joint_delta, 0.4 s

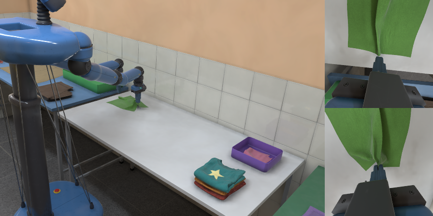R joints -17 58 31 0 -89 -67, 695 -23 60, 0 0 -100, 100 -9 0, 2. L joints 0 54 38 0 -92 -95, 716 211 62, 0 0 -100, -100 10 0, 0. Torso joints 606. Base. Camera -817 -1533 953, 70 59 -40, 66 -75 5

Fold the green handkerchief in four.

R500501498500501500499 L485486535500478515537 B500500500
